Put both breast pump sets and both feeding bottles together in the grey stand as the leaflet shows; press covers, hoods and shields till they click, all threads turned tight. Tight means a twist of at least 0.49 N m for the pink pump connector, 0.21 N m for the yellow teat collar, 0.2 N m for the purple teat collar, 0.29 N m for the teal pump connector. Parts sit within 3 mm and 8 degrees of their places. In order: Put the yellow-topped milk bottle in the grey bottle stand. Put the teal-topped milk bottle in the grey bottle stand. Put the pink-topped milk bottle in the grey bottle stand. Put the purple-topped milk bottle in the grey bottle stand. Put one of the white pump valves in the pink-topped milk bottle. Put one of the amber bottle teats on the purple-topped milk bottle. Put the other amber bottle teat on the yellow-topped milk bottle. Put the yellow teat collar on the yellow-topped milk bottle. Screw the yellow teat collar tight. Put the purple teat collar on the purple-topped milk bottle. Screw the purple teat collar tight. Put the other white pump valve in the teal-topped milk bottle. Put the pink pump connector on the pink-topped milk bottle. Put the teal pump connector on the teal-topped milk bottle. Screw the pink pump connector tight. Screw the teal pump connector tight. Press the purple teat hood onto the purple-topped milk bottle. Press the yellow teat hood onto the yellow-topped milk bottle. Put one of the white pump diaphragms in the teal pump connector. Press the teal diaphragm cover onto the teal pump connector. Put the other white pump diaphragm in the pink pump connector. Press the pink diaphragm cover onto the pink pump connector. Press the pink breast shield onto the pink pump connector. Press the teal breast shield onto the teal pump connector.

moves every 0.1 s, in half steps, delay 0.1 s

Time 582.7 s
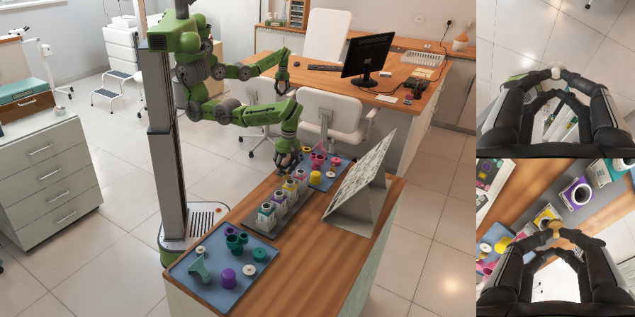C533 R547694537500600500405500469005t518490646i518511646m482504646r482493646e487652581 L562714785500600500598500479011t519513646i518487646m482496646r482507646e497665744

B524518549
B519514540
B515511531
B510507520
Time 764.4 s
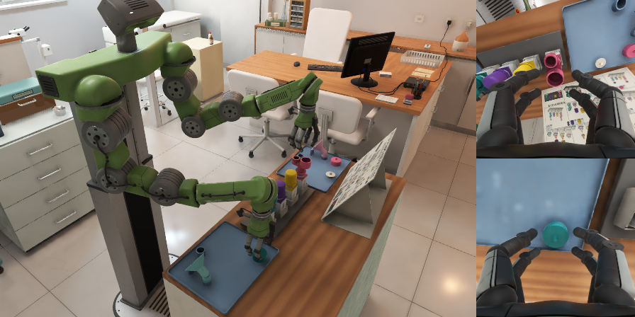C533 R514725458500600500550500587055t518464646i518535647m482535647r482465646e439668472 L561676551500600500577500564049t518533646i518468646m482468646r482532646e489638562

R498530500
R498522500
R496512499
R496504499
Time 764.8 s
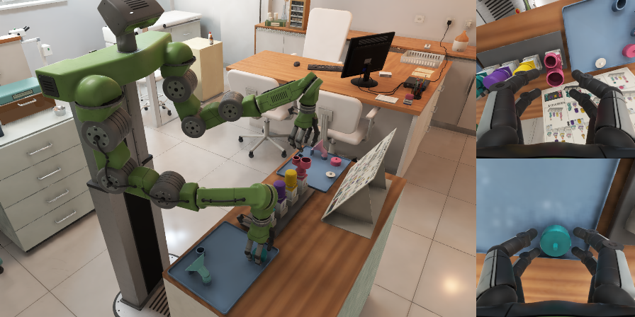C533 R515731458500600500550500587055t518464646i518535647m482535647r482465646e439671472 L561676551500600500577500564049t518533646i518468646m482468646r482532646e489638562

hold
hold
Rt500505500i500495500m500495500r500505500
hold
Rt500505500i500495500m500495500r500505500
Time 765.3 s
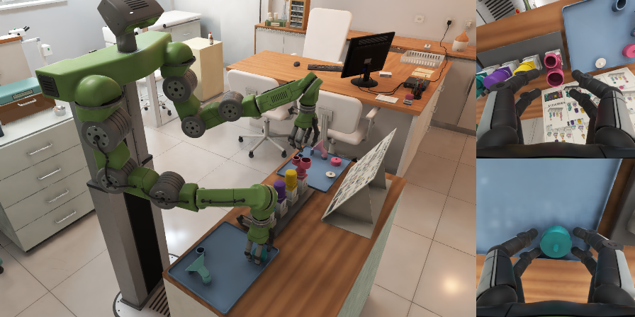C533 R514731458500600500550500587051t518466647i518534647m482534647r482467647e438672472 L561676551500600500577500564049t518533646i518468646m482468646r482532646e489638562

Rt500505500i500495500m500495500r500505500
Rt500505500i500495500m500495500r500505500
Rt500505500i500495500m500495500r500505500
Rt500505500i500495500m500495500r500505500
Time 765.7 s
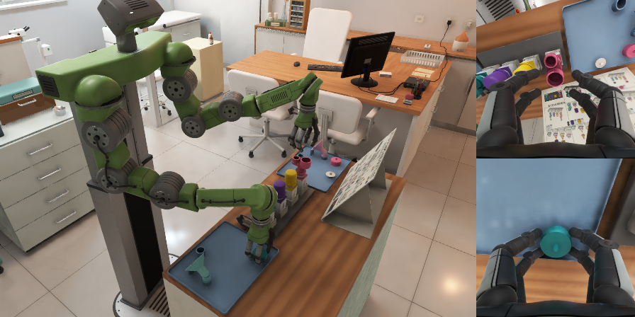C533 R514731458500600500550500587039t518473647i518528647m482528647r482472647e438672472 L561676551500600500577500564049t518533646i518468646m482468646r482532646e489638562

Rt500505500i500495500m500495500r500505500
Rt500501500i500498500m500498500r500502500
R498500500t500513495i500480493m500480493r500520493
Rt500526488i500463482m500463482r500537482
Rt500534482i500453472m500453472r500547472
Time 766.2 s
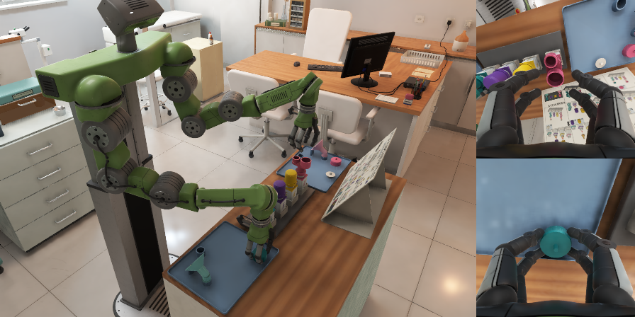C533 R514731458500600500550500587033t518476646i518525646m482524646r482475646e438672472 L561676551500600500577500564049t518533646i518468646m482468646r482532646e489638562

R497492497t500532483i500454473m500455473r500546473
R496478491t499531485m500456475r500545474
R495462472
R493444445i500455474
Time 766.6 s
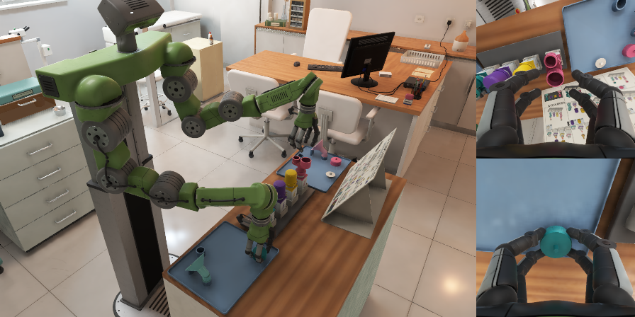C533 R514728457500600500550500587030t520479645i518524646m482523645r482477645e438671472 L561676551500600500577500564049t518533646i518468646m482468646r482532646e489638562

R493432422
R490428407
R488428400
R488428398
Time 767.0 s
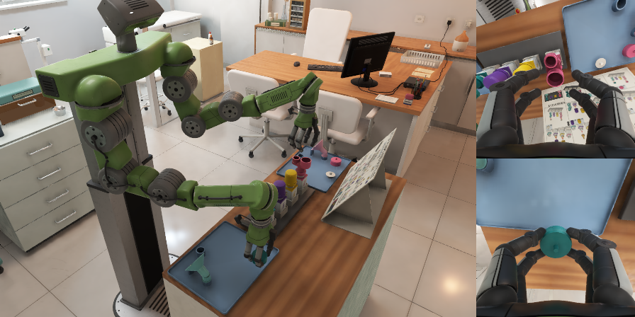C533 R513714440500600500550499587030t520479645i518524646m482523646r482477645e440664466 L561676551500600500577500564049t518533646i518468646m482468646r482532646e489638562

R488430398
R490428399
R490428401
R488426400
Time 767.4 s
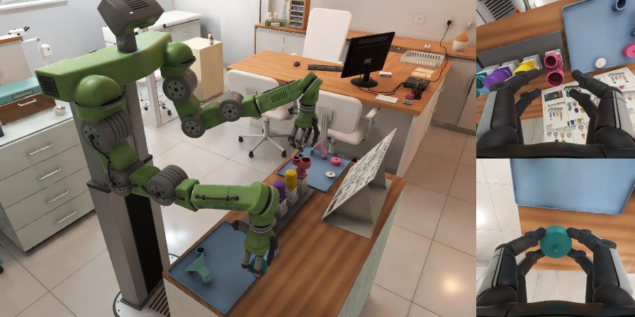C533 R511699418500600501550499587030t520479645i518524646m482523646r482477645e444653455 L561676551500600500577500564049t518533646i518468646m482468646r482532646e489638562

R488428400
R490428401e523444440
R490434409e523450442
R491442421e519456449
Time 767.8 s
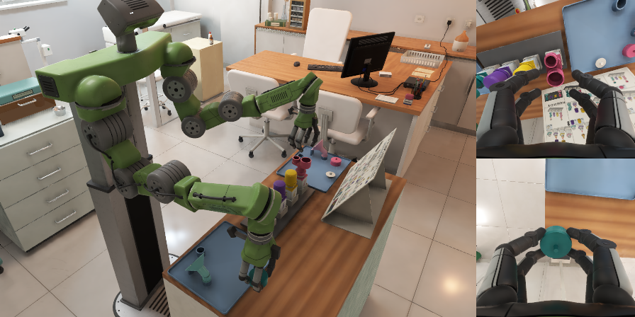C533 R510684396500600501550499587030t520479645i518524646m482523646r482477645e449640443 L561676550500600500577500564049t518533646i518468646m482468646r482532646e489638562

R490454440e514466460
R493470461e509480473
R497482481
Ri501454473m501456474r501544474
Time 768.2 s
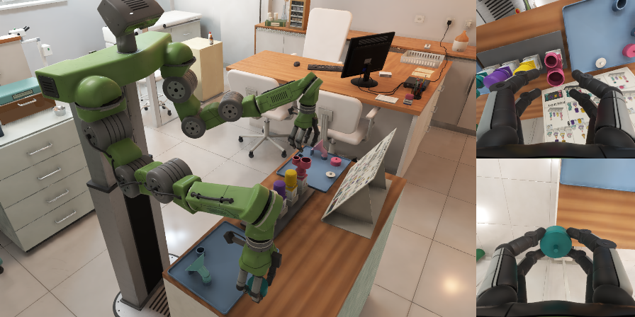C533 R509676384500600501550499587030t520479645i518524646m482523646r482477645e451633434 L561676550500600500577500564049t518533646i518468646m482468646r482532646e489638562

Ri501454473m501456474r501544474
R497498503i501454474m501456474r501544474
Ri501455474m501456474r501544474
Ri501455474m501456474r501544474 B497502500
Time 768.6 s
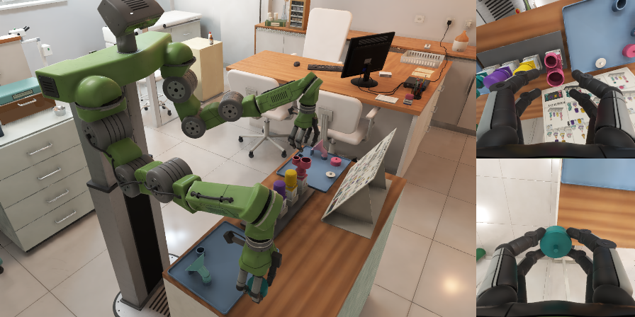C533 R509676384500600500550500587030t520479645i518524646m482523645r482477645e451632433 L561676550500600500577500564049t518533646i518468646m482468646r482532646e489638562

Ri501454473m501456474r501544474 B487506500
Ri501454473m501456474r501544474 B473512500
Ri501454473m501456474r501544474 B460518500
Ri502455474m502456474r502544474 B452523501
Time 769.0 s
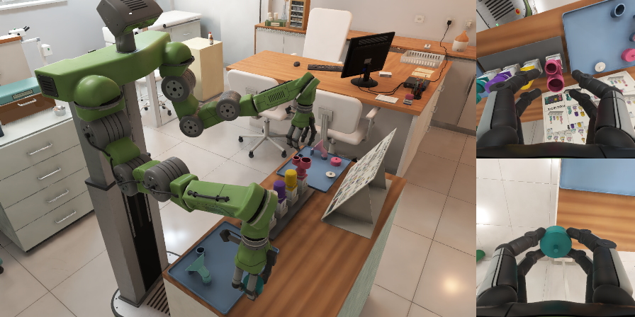C533 R504677389500600501550499587030t520479645i518524646m482523645r482477645e447632438 L557677555500600500577500564049t518533646i518468646m482468646r482532646e484638566

Ri502455474m502456474r502544474 B447525501
Ri502454473m502456474r502544474 B447525501
Ri502454473m502456474r502544474 B452522500
Ri502454473m502456474r502544474 B461518500
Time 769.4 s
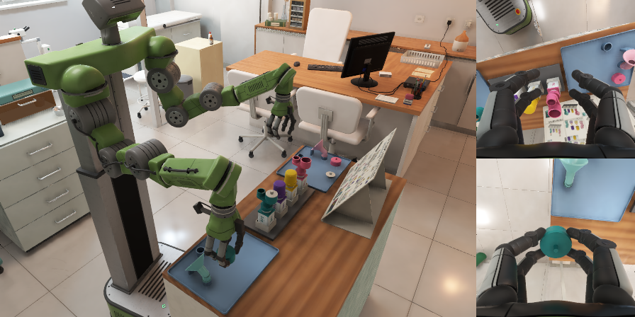C533 R487675411500600500550500587030t520479645i518524646m482523645r482477645e432632456 L539675577500600499577500564049t518533646i518468646m482468646r482532646e469638585

Ri502455474m502456474r502544474 B474512500
Ri502455474m502456474r502544474 B488506500
Ri502454473m502456474r502544474 B497505500
Ri502454473m502456474r502544474 B498511500
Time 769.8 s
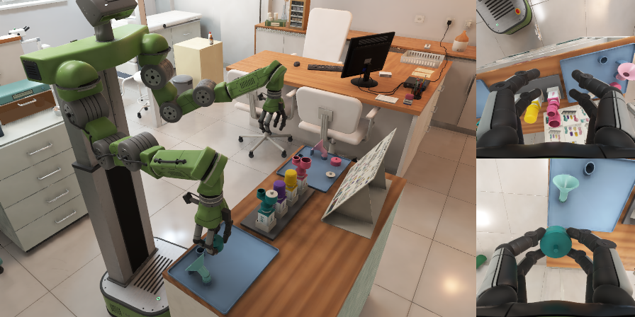C533 R480675418500600500550500587030t520479645i518524646m482523645r482477645e424632466 L533676585500600499577500564049t518533646i518468646m482468646r482532646e461638595

Ri502454473m502456474r502544474 B496522500
Ri502455474m502456474r502544474 B493532500
Ri502455474m502456474r502544474 B491541500
Ri502454473m502456474r502544474 B489549501
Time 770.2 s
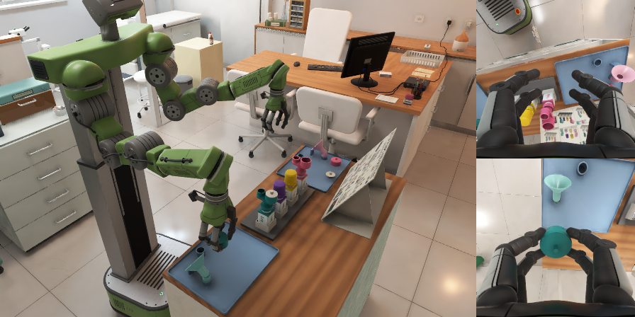C533 R484677426500600501550499587030t520479645i518524646m482523645r482477645e426632474 L536676592500600500577500564049t518533646i518468646m482468646r482532646e463638603

Ri502454473m502456474r502544474 B488555501
Ri502454473m502456474r502544474 B488559500
Rt498530486i502455474m502456474r502544474 B488561500
Ri502455474m502456474r502544474 B487562500
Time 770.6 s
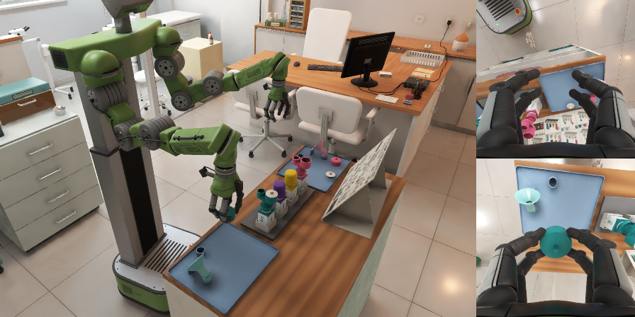C533 R489676452500600500550500587030t520479645i518524646m482523645r482477645e431632497 L541676618500600500577500564049t518533646i518468646m482468646r482532646e468638626

Ri503454473m503456474r503544474 B487562500
Ri503454473m503456474r503544474 B487560500
Ri503454473m503456474r503544474 B488555500
Ri503454473m503456474r503544474 B489550500
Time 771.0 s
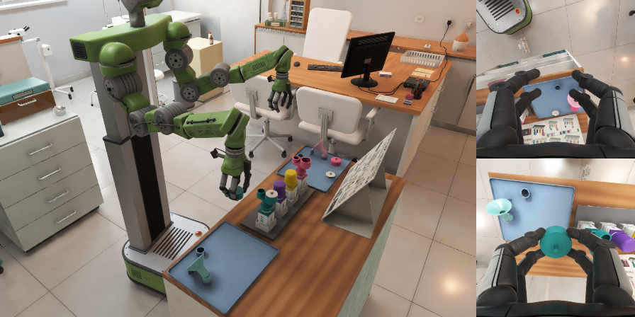C533 R495675478500600500550500587030t520478645i518524646m482523645r482477645e437632523 L547676644500600500577500564049t518533646i518468646m482468646r482532646e473638652

Ri503454473m503456474r503544474 B491543500
Ri503454473m503456474r503544474 B493535500
Ri503454473m503456474r503544474 B495526500
Ri503454473m503456474r503544474 B497516500
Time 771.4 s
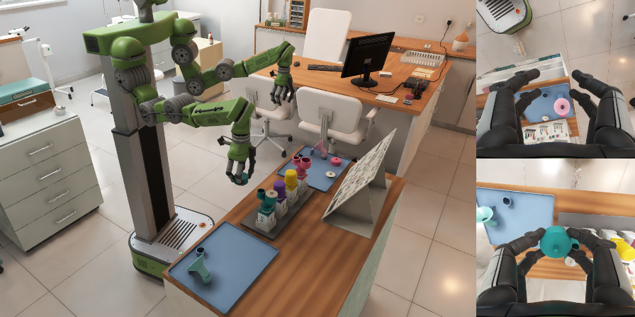C533 R499676495500600500550500587030t520478645i518524646m482523645r482477645e441632542 L551676662500600499577500564049t518533646i518468646m482468646r482532646e478638671

Ri503454473m503456474r503544474
Ri503454473m503456474r503544474
Ri503454473m503456474r503544474
Ri503454473m503456474r503544474
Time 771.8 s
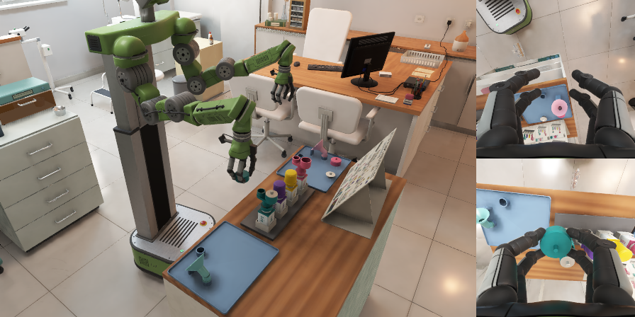C533 R499676497500600500550500587030t520478645i518524646m482523645r482477645e442632546 L551676664500600500577500564049t518533646i518468646m482468646r482532646e479638675

Ri503454473m503456474r503544474
Ri503454473m503456474r503544474
Ri503454473m503456474r503544474
Ri503454473m503456474r503544474
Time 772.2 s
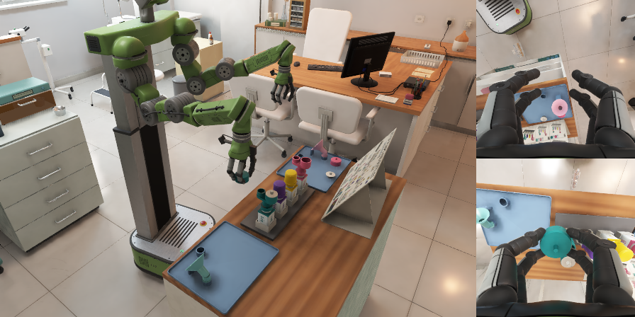C533 R499676497500600500550500587030t520478645i518524646m482523645r482477645e442632546 L551676664500600500577500564049t518533646i518468646m482468646r482532646e479638675

Ri503454473m503456474r503544474
Ri503454473m503456474r503544474
Ri503454473m503456474r503544474
Ri503454473m503456474r503544474 B501502499
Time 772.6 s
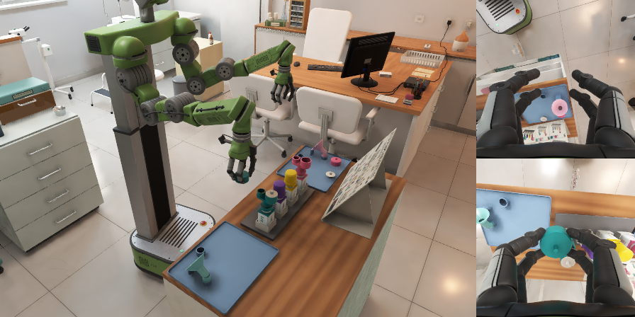C533 R499676497500600500550500587030t520478645i518524646m482523645r482477645e442632546 L551676664500600500577500564049t518533646i518468646m482468646r482532646e479638675

Ri503454473m504456474r504544474 B505507495
Ri504454473m504456474r504544474 B511514488
Ri504454473m504456474r504544474 B517522482
Rt498530486i504454473m504456474r504544474 B523528477
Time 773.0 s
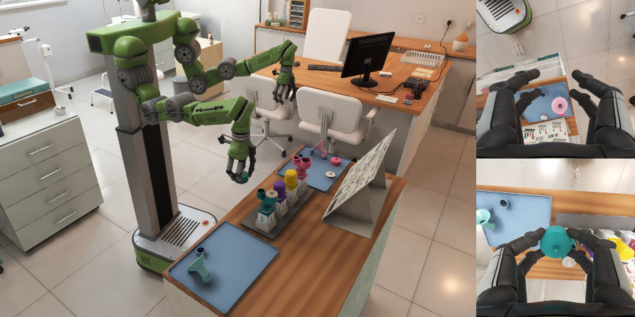C533 R499676497500600500552499586030t520478645i518524646m482523645r482477645e443632547 L555675662501600500578500562049t518533646i518468646m482468646r482532646e482638675

Ri504454473m504456474r504544474 B528534473
Ri504454473m504456474r504544474 B532540468
Ri504454473m504456474r504544474 B536545464
Ri504454473m504456474r504544474 B539548461
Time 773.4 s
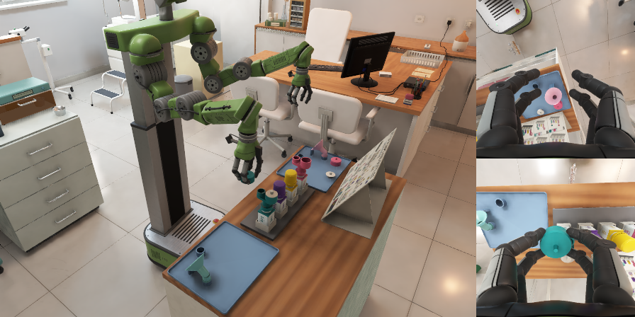C533 R505676497500600500559500581030t519478645i518524646m482523645r482477645e452632551 L575676656500600500583500555049t518533646i518468646m482468646r482532646e501638676

Ri504454473m504456474r504544474 B542550458
Ri504454473m504456474r504544474 B544552456
Ri504454473m504456474r504544474 B546554455
Ri504454473m504456474r504544474 B546555455
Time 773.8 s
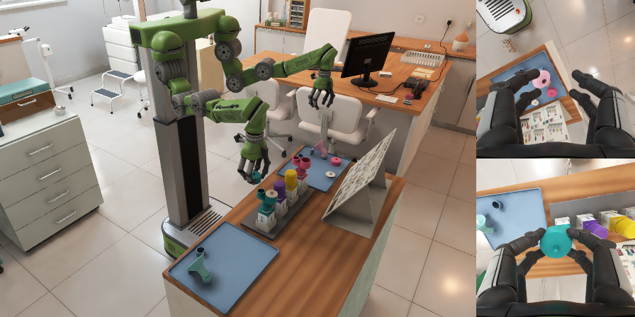C533 R511676495500600500569500573030t519478645i518524646m482523645r482477645e465632555 L600676645500600500590500544049t518533646i518468646m482468646r482532646e529638673

Ri504454473m504456474r504544474 B545554455
Ri504454473m504456474r504544474 B543553457
Ri504454473m504456474r504544474 B542551459
Ri504454473m504456474r504544474 B539548461
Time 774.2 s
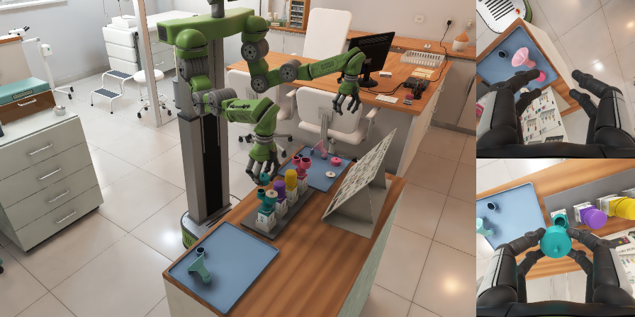C533 R518676493500600500577500563030t519478645i518524646m482523645r482477645e480632559 L626676630500600500595500532049t518533646i518468646m482468646r482532646e559638667

Ri504454473m504456474r504544474 B536543464
Rt497530486i504454473m504456474r504544474 B532538468
Ri504454473m504456474r504544474 B527533473
Ri504454473m504456474r504544474 B521527478
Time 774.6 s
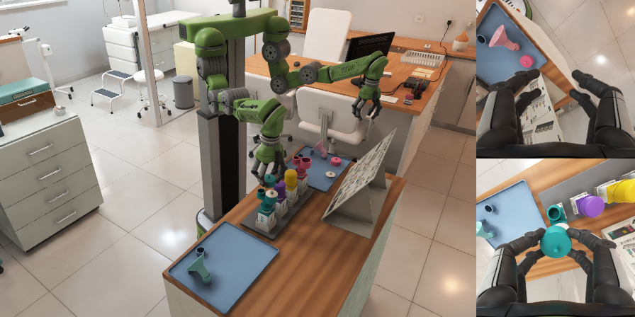C533 R523676491500600500584500555030t519478645i518524646m482523645r482477645e492632560 L645676615500600500597500522049t518533646i518468646m482468646r482532646e582638659

Ri504454473m504456474r504544474 B516520483
Ri504454473m504456474r504544474 B511513489
Ri504454473m504456474r504544474 B505506495
Ri504454473m504456474r504544474
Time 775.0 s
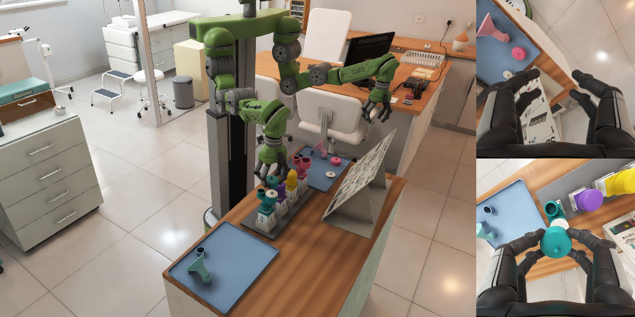C533 R525676489500600500586500551030t518478645i518524646m482523646r482477645e498632560 L652676609500600500598500518049t518533646i518468646m482468646r482532646e593638654

Ri504454473m504456474r504544474
Rt499530486i504454473m504456474r504544474
Ri504454473m504456474r504544474
Ri504454473m504456474r504544474
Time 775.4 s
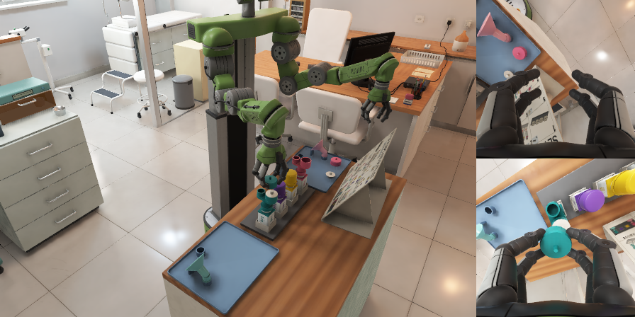C533 R523676489500600500586500551030t518478645i518524646m482523645r482477645e498632560 L651676609500600500598500518049t518533646i518468646m482468646r482532646e593638654

Ri504455473m504456474r504544474
Ri504455473m504456474r504544474
Ri504454473m504456474r504544474
Ri504455473m504456474r504544474
